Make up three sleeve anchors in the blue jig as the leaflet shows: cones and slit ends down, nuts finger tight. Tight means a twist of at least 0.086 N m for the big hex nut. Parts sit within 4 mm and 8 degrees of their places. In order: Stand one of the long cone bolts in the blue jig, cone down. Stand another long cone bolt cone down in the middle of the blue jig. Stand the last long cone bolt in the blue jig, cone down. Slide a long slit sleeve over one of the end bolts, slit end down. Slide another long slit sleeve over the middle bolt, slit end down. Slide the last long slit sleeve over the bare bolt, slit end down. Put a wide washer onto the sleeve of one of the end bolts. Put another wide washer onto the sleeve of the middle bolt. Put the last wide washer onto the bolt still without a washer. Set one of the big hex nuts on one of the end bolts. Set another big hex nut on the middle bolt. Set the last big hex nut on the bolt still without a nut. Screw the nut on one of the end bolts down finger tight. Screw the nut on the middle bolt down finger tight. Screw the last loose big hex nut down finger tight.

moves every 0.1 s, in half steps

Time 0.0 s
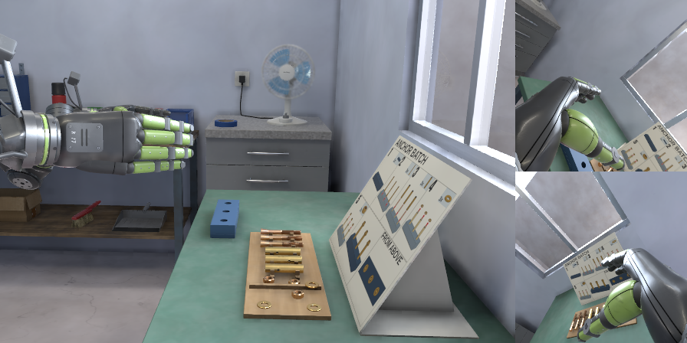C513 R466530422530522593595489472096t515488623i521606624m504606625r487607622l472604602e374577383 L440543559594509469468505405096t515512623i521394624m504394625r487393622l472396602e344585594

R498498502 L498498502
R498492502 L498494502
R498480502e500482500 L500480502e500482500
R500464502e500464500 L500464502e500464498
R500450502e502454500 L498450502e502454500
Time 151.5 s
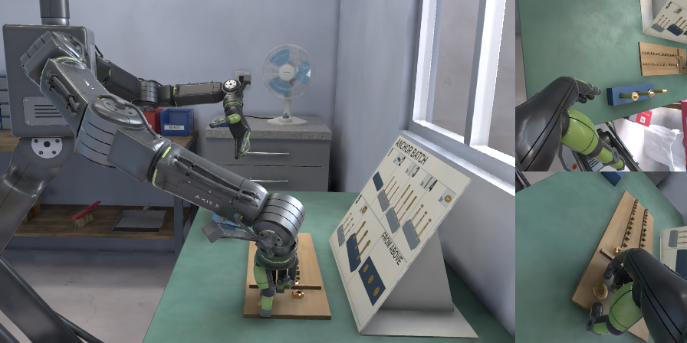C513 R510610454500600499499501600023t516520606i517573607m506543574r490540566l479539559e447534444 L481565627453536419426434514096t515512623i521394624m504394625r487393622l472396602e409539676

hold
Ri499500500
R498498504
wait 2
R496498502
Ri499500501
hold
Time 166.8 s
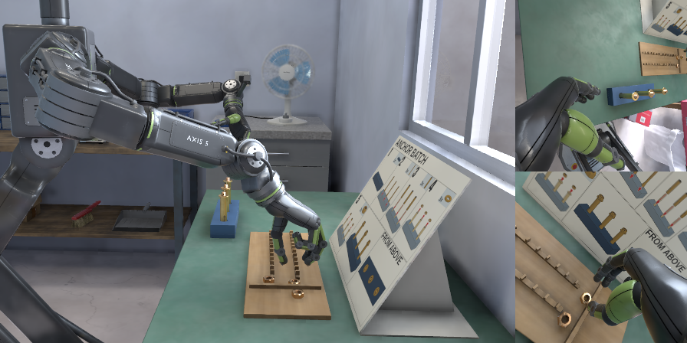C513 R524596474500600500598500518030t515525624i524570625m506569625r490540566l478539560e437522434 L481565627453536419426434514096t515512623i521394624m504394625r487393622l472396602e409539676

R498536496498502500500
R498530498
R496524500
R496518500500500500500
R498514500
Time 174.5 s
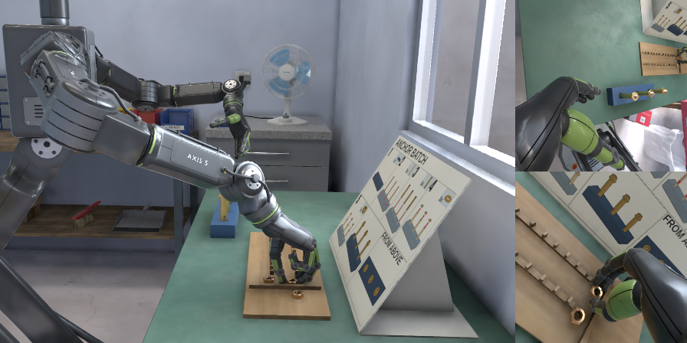C513 R523605474500600500599500517017t515530625i524562625m506562625r490540566l478539559e438526436 L481565627453536419426434514096t515512623i521394624m504394625r487393622l472396602e409539676

Rt500506499i500496500m500495500
Rt500503499i499500500m500499500
Rt500508498i499498499m500499499r500500499l501500499
Rt501513496i499496498m500497497r500500497l501500497
R498494500t501514495i499494498m500495497
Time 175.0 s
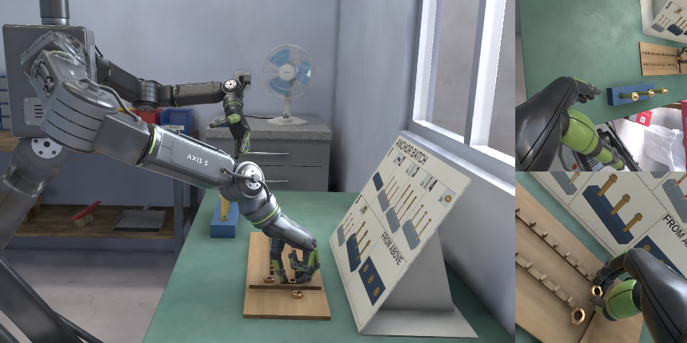C513 R523605474500600500599500517013t515533624i523562625m507561625r490540564l479539557e438526436 L481565627453536419426434514096t515512623i521394624m504394625r487393622l472396602e409539676

R498488500t501513496r500500497l501500497
R500482502i499493498m499494498r500500497
R498478502l500501498
R498468502r500500497l500500498
R500460500
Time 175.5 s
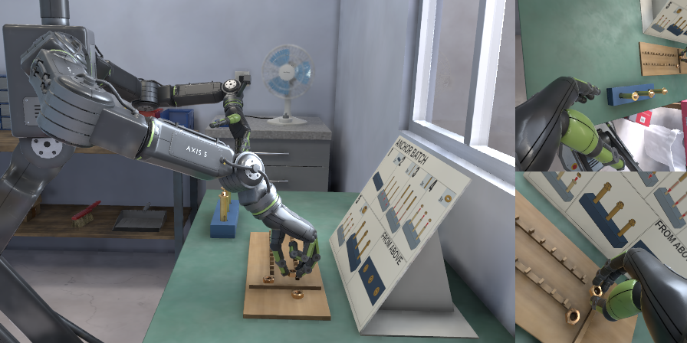C513 R523600474500600500599500517012t515534624i523562625m506560625r490540559l479539554e437524435 L481565627453536419426434514096t515512623i521394624m504394625r487393622l472396602e409539676

R500460500i499492498r500501497l500501498
R498466500
R498478500
R498490502r499501499l500501499
hold
hold
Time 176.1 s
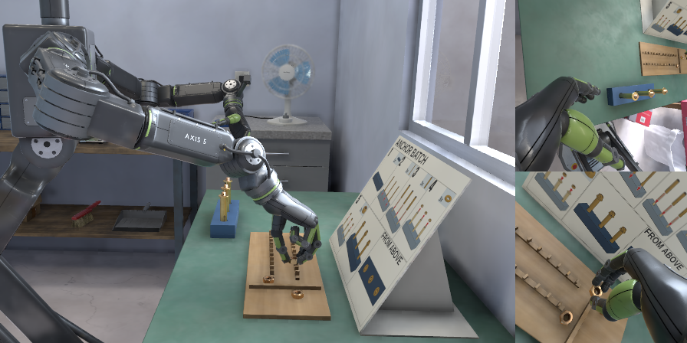C513 R523594474500600500599500517012t515533624i524562625m506559625r490541557l478541552e436522434 L481565627453536419426434514096t515512623i521394624m504394625r487393622l472396602e409539676

R492482512500492494500r500501499
R489466524500484488500
R483452535498478484500
R481444541497474480500
R481440545497470478500
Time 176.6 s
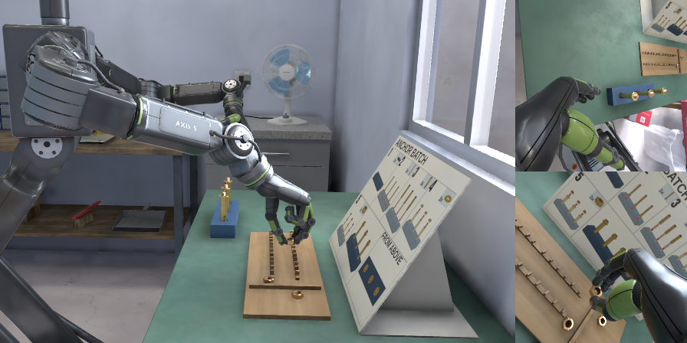C513 R521585481512599499594489532012t515533624i524562625m506559625r490542556l478541551e432517431 L481565627453536419426434514096t515512623i521394624m504394625r487393622l472396602e409539676

R481440545497470478500
R481438545497470478500
R481438545497470478500
R479440545497470478500
R479440545497468478500
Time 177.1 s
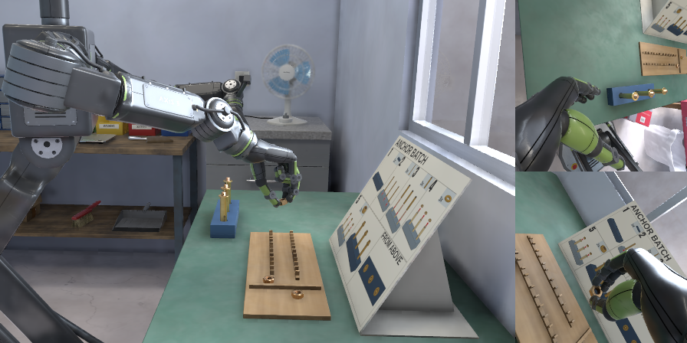C513 R517569493532595502577473557012t515533624i524562625m506559625r490542556l478541551e427511429 L481565627453536419426434514096t515512623i521394624m504394625r487393622l472396602e409539676

R481440547497468478500
R481442549497468478500
R478448553495468480500
R478454557493468482500
R476460565492468484500
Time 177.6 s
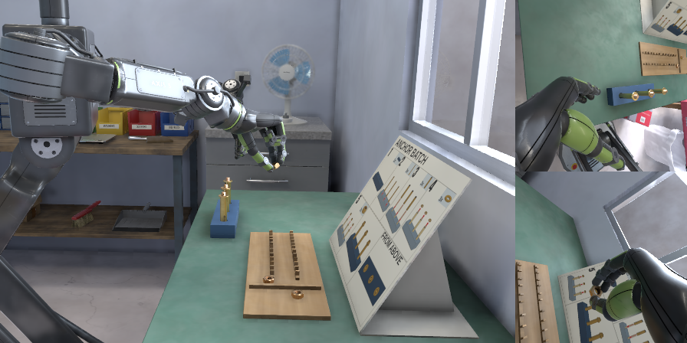C513 R512555507548587510550464579012t515533624i524562625m506559625r490542556l478541551e426509429 L481565627453536419426434514096t515512623i521394624m504394625r487393622l472396602e409539676

R474468571490468488500t500511497m500496499r500501499
R472478579488466490500
R470486583484466492500
R469496585482466497500e563538532
R471502585484466498500e569536542
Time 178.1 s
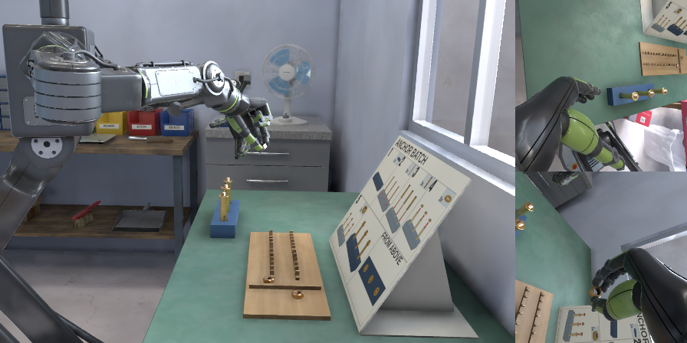C513 R505550528551585513520473594012t514533624i524562625m506560625r490543556l478541551e438518434 L481565627453536419426434514096t515512623i521394624m504394625r487393622l472396602e409539676

R471508585484466500500e571536548
R470514581484466504500
R474518577484468508500
R476524573486468512500
R478528569486468514500
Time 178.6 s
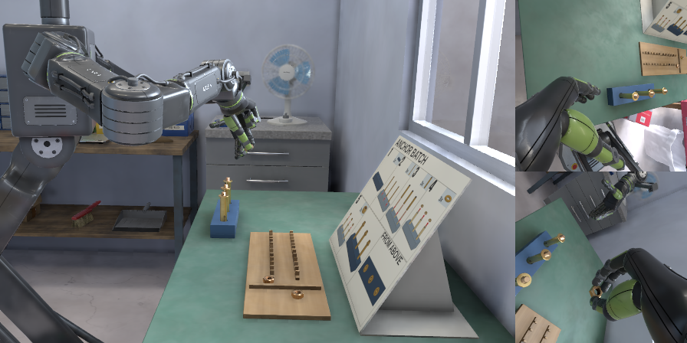C513 R498555549542590515491488599012t514533624i524562625m506560625r490543556l478541551e456527449 L481565627453536419426434514096t515512623i521394624m504394625r487393622l472396602e409539676

R478532565486470516500
R480534563489470518500
R482536561489470520500
R482538559487470520500
R480538561487472518500
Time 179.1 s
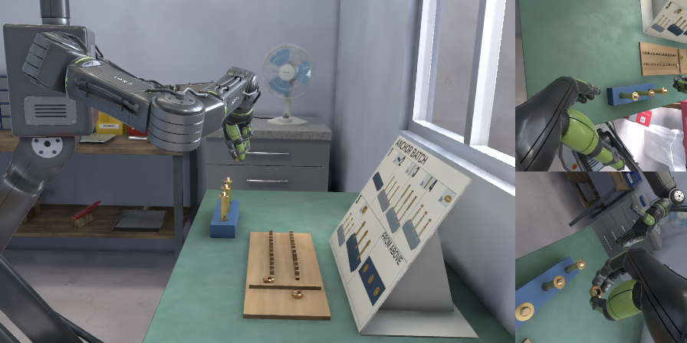C513 R493565566521597512464497593012t514533624i524562625m506560625r490543556l478541551e469532469 L481565627453536419426434514096t515512623i521394624m504394625r487393622l472396602e408539676

R480538561489472518500
R482536559489470518500
R482534557489472518500
R484532553490474516500e517504590
R485526542492480512500
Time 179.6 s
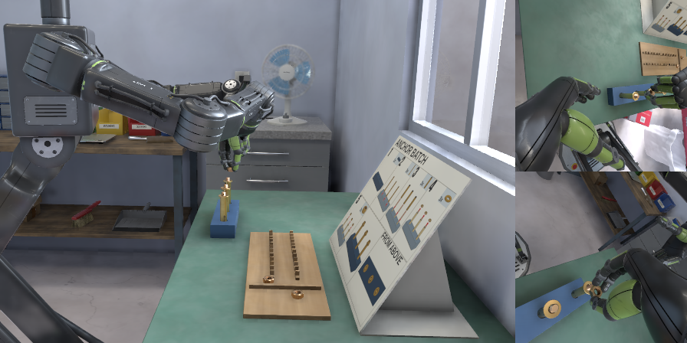C513 R487576582502600503441499581012t514533624i524562625m506560625r490543556l478541551e476536494 L481565628453536419426434514096t515512623i521394624m504394625r487393622l472396602e408539676

R489518528494486508500
R494508512496492504500
Rt502511497i499492497
hold
R498498496
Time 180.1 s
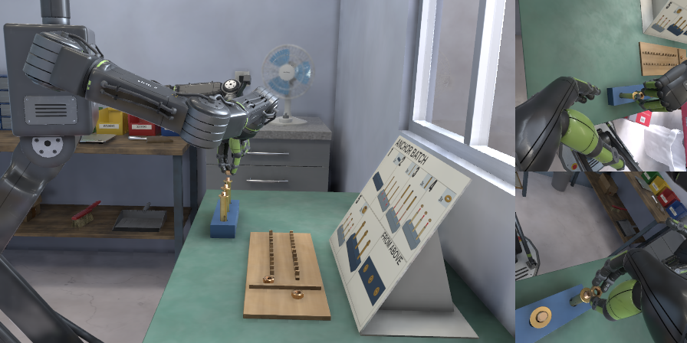C513 R486578586497600500436499576012t514533624i524561625m506559625r490543556l478541551e477536501 L481565627453536419426434514096t515512623i521394624m504394625r487393622l472396602e408538676

Rt502514496i498491497m500495498
R498500494t503518494i498489496m500493497
R498502490
R496502490t503519494i498488496m500492497
R496502492
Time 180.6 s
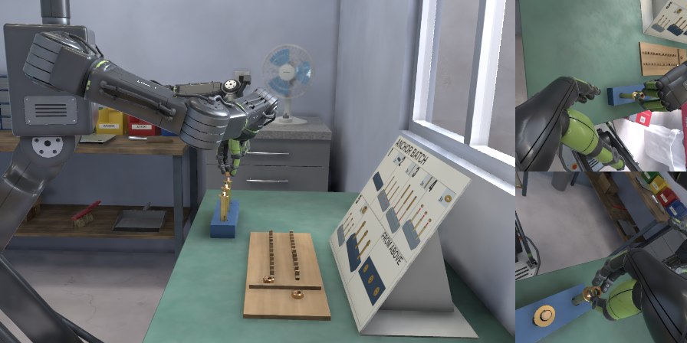C513 R486579585498600500436499577011t515533624i524561625m506559625r490543556l478541551e476537500 L481565628453536419426434514096t515512623i521394624m504394625r487393622l472396602e408538676

R498504496
R498504500
R498504500
R498504500
R498504500
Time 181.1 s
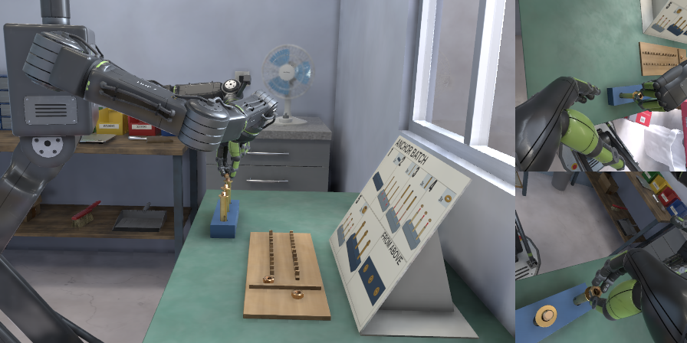C513 R486580585498600500436499577011t515533624i524561625m506558625r490543556l478541551e476538500 L481565628453536419426434514096t515512623i521394624m504394625r487393622l472396602e408538676

R498504502
hold
hold
hold
R498502496
R498502494500508500500
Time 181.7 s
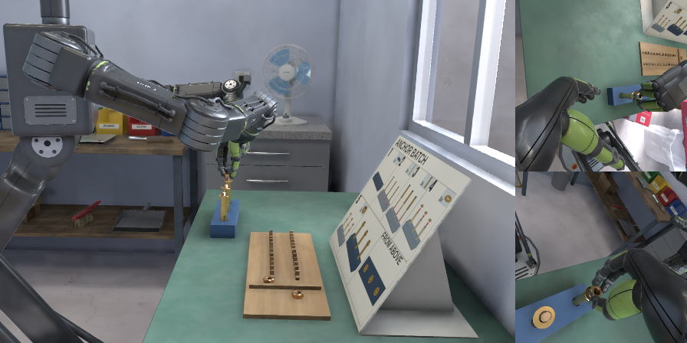C513 R486581585498600500436499577011t515533624i524561625m506558625r490543556l478541551e476538500 L481565628453536419426434514096t515512623i521394624m504394625r487393622l472396602e408538676

R500502494500540500500
R500502494498574502500
R498502492498588502500
R494502494498588500500
R494502496498588500500e481526465
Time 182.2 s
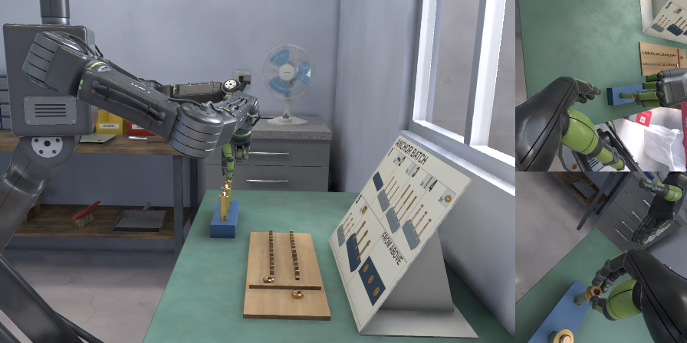C513 R486581585498600500491499600011t515533624i524561625m506558625r490543556l478541551e474539488 L481565627453536419426434514096t515512623i521394624m504394625r487393622l472396602e408538676

R496504496498590502500
R496504496498590502500
R496504496498592500500
R494504498498594500500
R494504498498592500500
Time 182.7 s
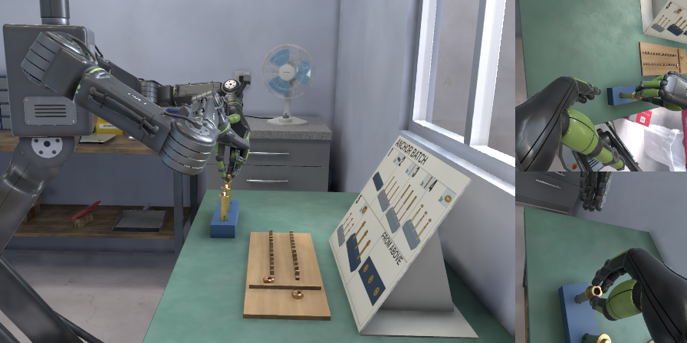C513 R485581585499600503569499572011t515533624i524561625m506558625r490543556l478541551e470548489 L481565627453536419426434514096t515512623i521394624m504394625r487393622l472396602e408539676

R496504498498564500500
R498504498498528500500
hold
hold
hold
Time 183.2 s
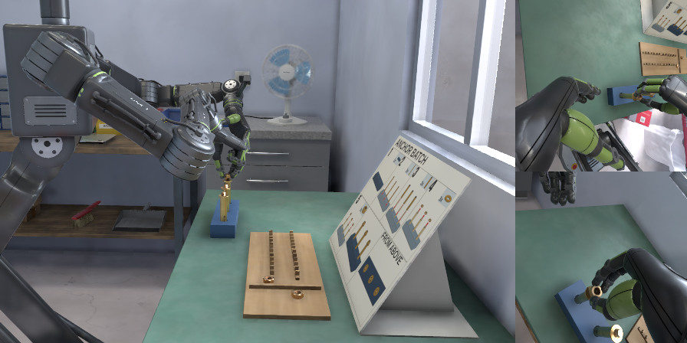C513 R485580585500600503587498550011t515533624i524561625m506558625r490543556l478541551e469551495 L481565627453536419426434514096t515512623i521394624m504394625r487393622l472396602e409539676

hold
Rt502510497i499494498m500497498
Rt500501500i500499500m500499500
Rt500498500i500502500m500502500
Rt500496500i500504500m500504500
Rt500492499i500509500m500511500r500499502l500499502
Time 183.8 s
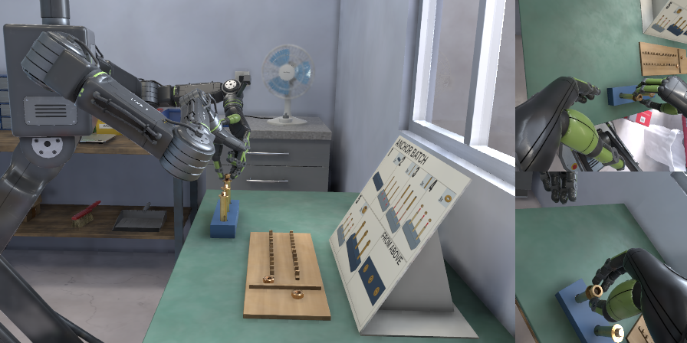C513 R485581585500600503587499550018t515529625i524564625m506561625r490543556l478541551e469551496 L481565628453536419426434514096t515512623i521394624m504394625r487393622l472396602e409539676

Ri500508500r500497503l500499504
Rt500496500i500503500r500498506l500499503
Rr500499504l501499505
hold
Rr500500502l501499504
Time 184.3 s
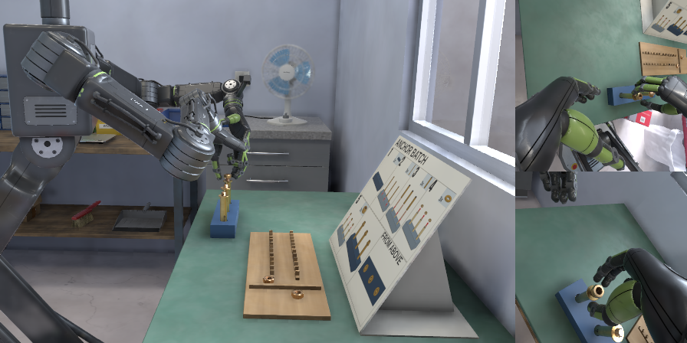C513 R485581585500600503587499550030t514524624i524569625m506569625r490540562l479539558e469551495 L481565628453536419426434514096t515512623i521394624m504394625r487393622l472396602e408539676

R498488498r500500502l500500502
R498472498r500500502
R500456496500500498500r500500502
R502452490r500500502
R507464466502500492500
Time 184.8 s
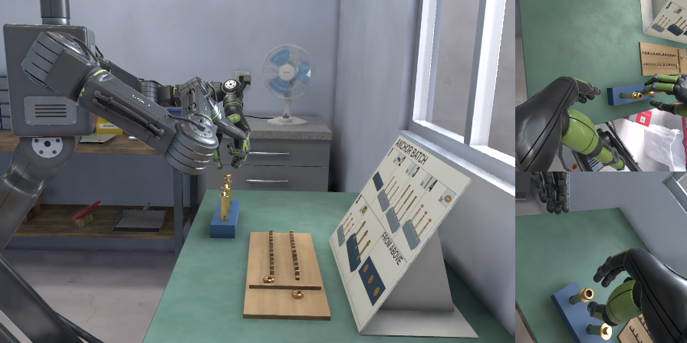C513 R485573583501600503587498550030t514524624i524569625m506570625r490540565l478539559e470548496 L481565628453536419426434514096t515512623i521394624m504394625r487393622l472396602e408539676

R518484431503502482500r500500501
R523500407505504476500
R525508397505506476500e467492387
R525508395505506474500e457484385
R525510397505504474500e445480386
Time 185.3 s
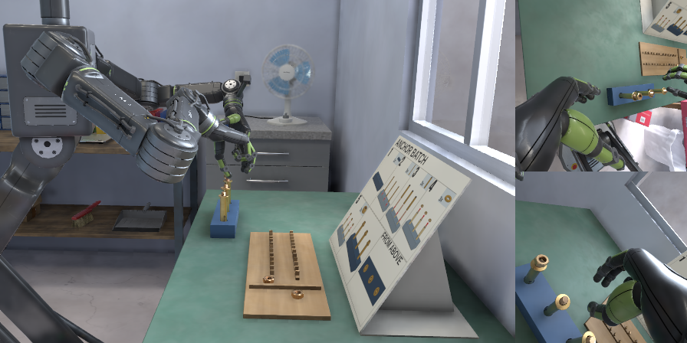C513 R493573558524597507586476545030t514524624i524569625m506570625r490540566l478539559e463546470 L481565627453536419426434514096t515512623i521394624m504394625r487393622l472396602e408539676

R525510397505504474500e435476388
R527510395505504474500e429466396
R527510395503504474500e427458404
R527512395503504478500e427450418
R527514399504506486500e434448432
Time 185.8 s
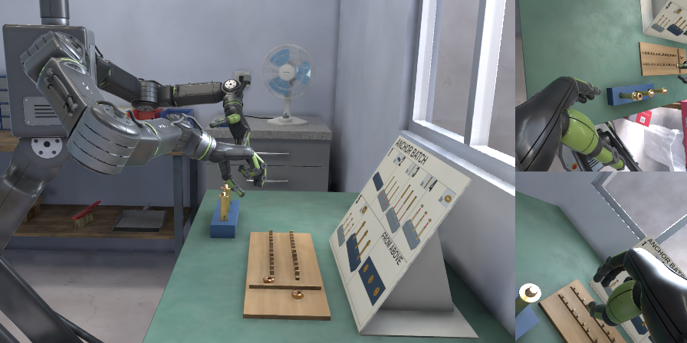C513 R502576531545589510580455541030t514524624i524569625m506570625r490540566l478539559e444536443 L481565627453536419426434514096t515512623i521394624m504394625r487393622l472396602e409539676

R529514399502506494500e444440446
R529518399500504502500
R531520401498504510500
R531522401498506516500
R533522403497506522500
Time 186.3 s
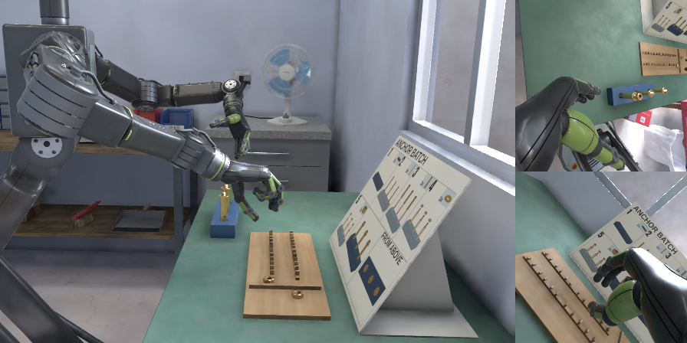C513 R510582504538592507585462538030t514524624i524569625m506570625r490540566l478539559e432521432 L481565627453536419426434514096t515512623i521394624m504394625r487393622l472396602e409539676

R533522403497504524500
R533522403497504526500
R533522403497506524500
R533522405497506524500
R531522409495506524500
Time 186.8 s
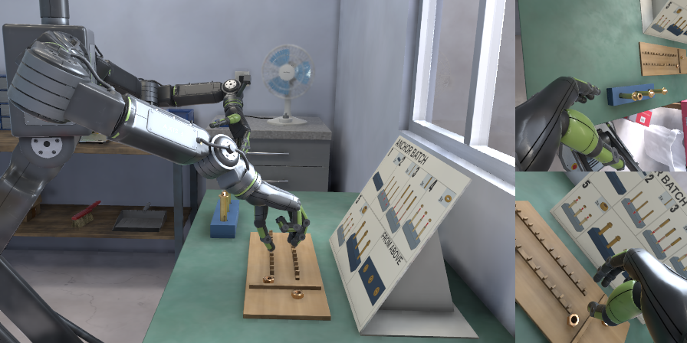C513 R519590477515599502593485535030t514524624i524569625m506570625r490540566l478539559e430515430 L481565627453536419426434514096t515512623i521394624m504394625r487393622l472396602e409539676

R529520413497504522500
R526520423497504520500
R518516441496502516500
R511508464498500510500
hold
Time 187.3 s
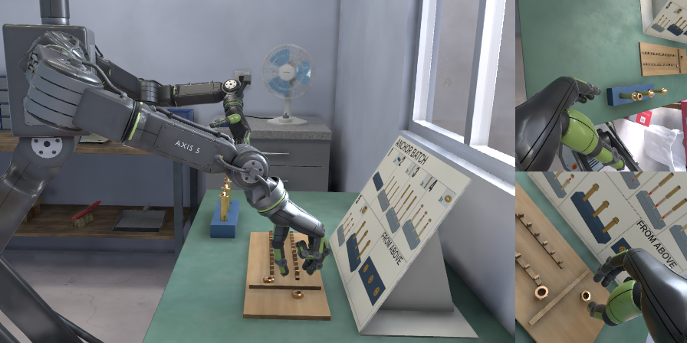C513 R524594461500600501594500533030t514524624i524569625m506570625r490540566l478539559e434518432 L481565627453536419426434514096t515512623i521394624m504394625r487393622l472396602e409539676

hold
hold
hold
R500514500498500500500
R502530502
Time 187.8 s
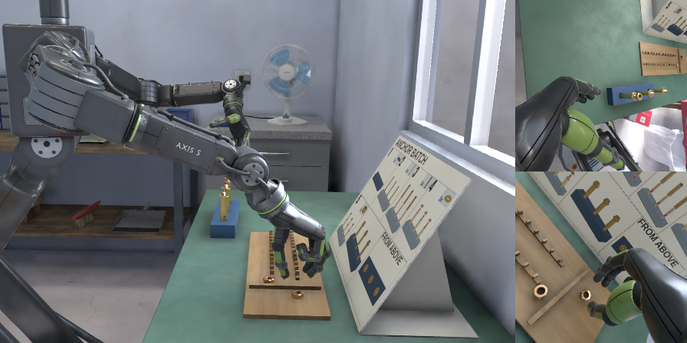C513 R524597461500600500594500533030t514524624i524569625m506570625r490540566l478539559e434519432 L481565627453536419426434514096t515512623i521394624m504394625r487393622l472396602e409539676

R500536502
R500530502
R498524502
R496520502
R496514500
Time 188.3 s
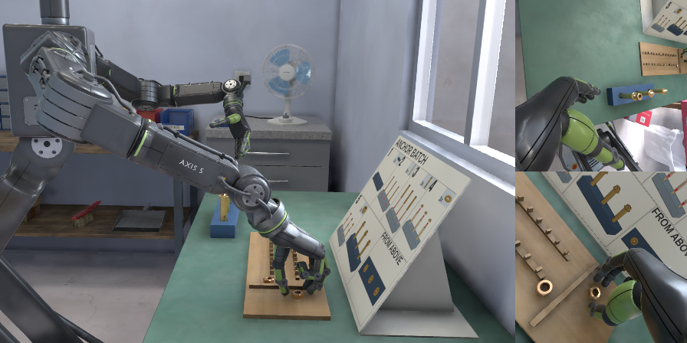C513 R525604461500600500594500533030t514524624i524569625m506570625r490540566l478539559e437523434 L481565627453536419426434514096t515512623i521394624m504394625r487393622l472396602e409539676

R498510500
R498506500
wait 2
R498502502t501501500
R498504502
hold
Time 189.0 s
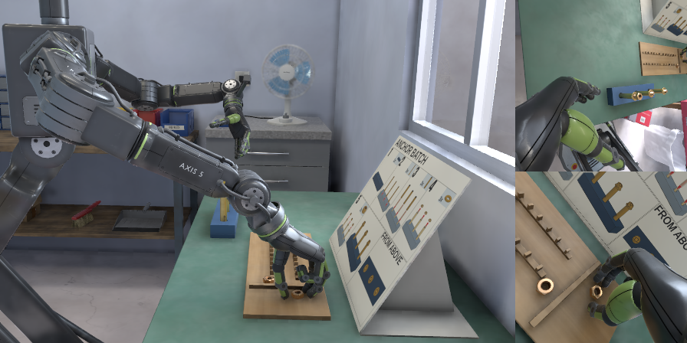C513 R525605461500600500594500533030t514524624i524569625m506570625r490540566l478539559e437524435 L481565627453536419426434514096t515512623i521394624m504394625r487393622l472396602e409539676

hold
R498500500t501505500i500496500m500496500
R498498500
Rt500506500i500495500m500496500
Rt500505500i500496500m500496500
Rt500505499i500496500m500496500
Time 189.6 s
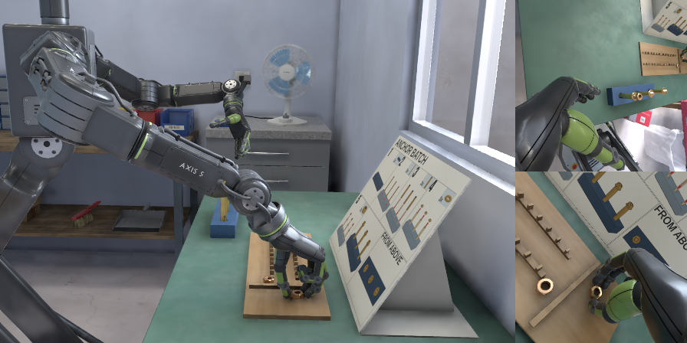C513 R525605461500600500594500533020t515529625i524564625m506564625r490540566l478539559e437524434 L481565627453536419426434514096t515512623i521394624m504394625r487393622l472396602e409539676

Rt500505499i500495500m500496500
Rt500505500i500495500m500496500
Rt500499500i499500500m500496500
Rt501503499i499498499m500500499
R496498502t501508498i499496499m500499499r500500499l501500499
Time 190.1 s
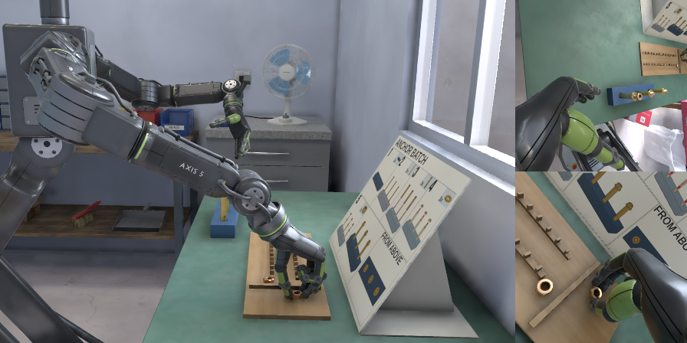C513 R525605461500600500594500533016t514530625i524561626m506560625r490540566l478539559e437523434 L481565627453536419426434514096t515512623i521394624m504394625r487393622l472396602e409539676

R496494502t502513496i499493498m500497498r500500497l501500497
R498488500t502513496m500495498
R500482500i498491497m500495498r500500497l501500497
R498478502r500500497
R498470502i498490497r500500497l500500498
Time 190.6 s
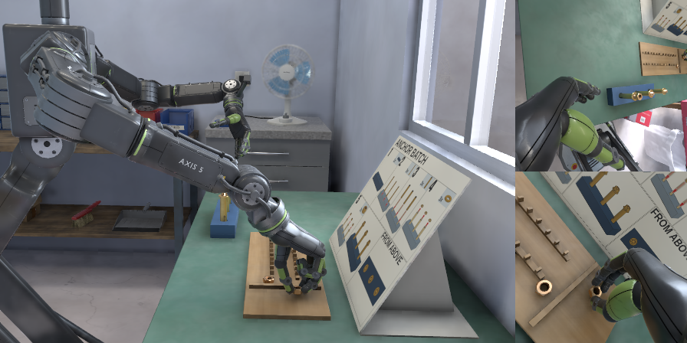C513 R524603461500600500594500533011t514533624i524561626m506558624r490540562l479539556e436522434 L481565627453536419426434514096t515512623i521394624m504394625r487393622l472396602e409539676

R500460502t502507499i499492498m500500501r500500497l500500498
R500458502r500500497l500500498
R498462502t502507498l500501498
R498478500t502508498r500501498l500501498
R498490502
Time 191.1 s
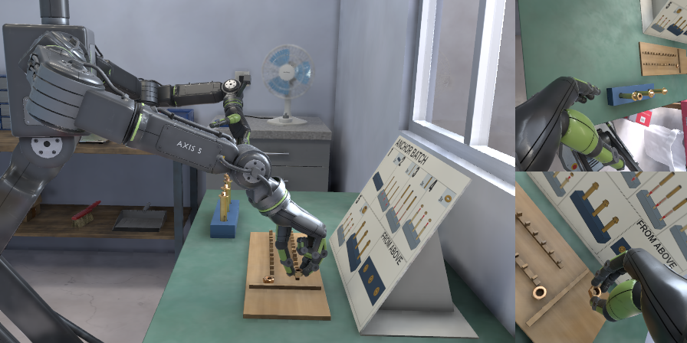C513 R524594461500600500594500533012t514533624i525561626m506559625r490540558l479540552e434519432 L481565627453536419426434514096t515512623i521394624m504394625r487393622l472396602e409539676

hold
Rm500499499r499501499l500501499
R498494502500498498500
R492482512498492494500
R487466524496486488500r500502499
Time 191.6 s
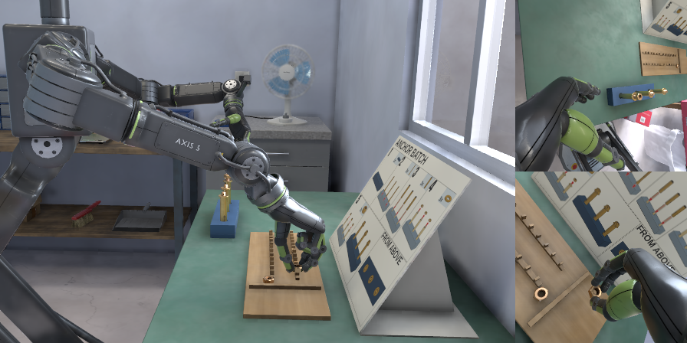C513 R524592463503600499593498537012t514533624i525561626m506559624r490541556l478541551e434518432 L481565627453536419426434514096t515512623i521394624m504394625r487393622l472396602e409539676

R483452535495478482500
R481442541495474480500
R479438545495472478500
R479436547495470478500
R479436545493470478500t503509497i498492497
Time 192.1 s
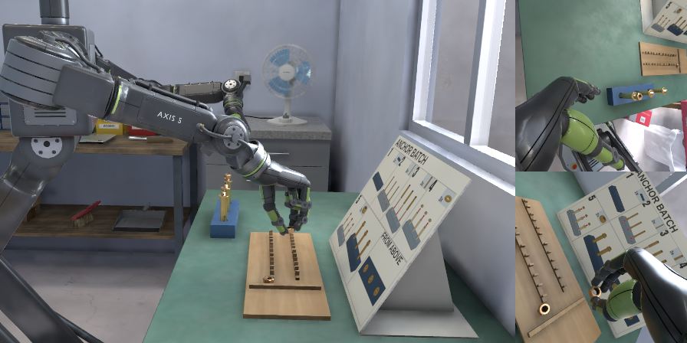C513 R520577474523597497579483559012t514533624i524561626m506559624r490543556l478542551e427511429 L481565627453536419426434514096t515512623i521394624m504394625r487393622l472396602e409539676

R479436545493470476500t503510497i498491497m500498500
R479436545495470476500t503511497
R477438547495470478500m500498499
R477440549495470480500
R478442551493470480500
